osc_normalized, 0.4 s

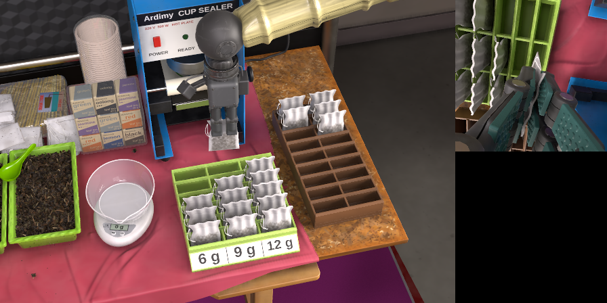R 767 -257 187, 0 -1 -100, 56 -83 0, 6. Base. Camera 235 640 1274, 34 -58 -74, -87 -48 -2

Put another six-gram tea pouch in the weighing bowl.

[0.406, 0.416, 0.004, -0.003, -0.005, -0.113, 0.89, 0.000, 0.000, 0.000]
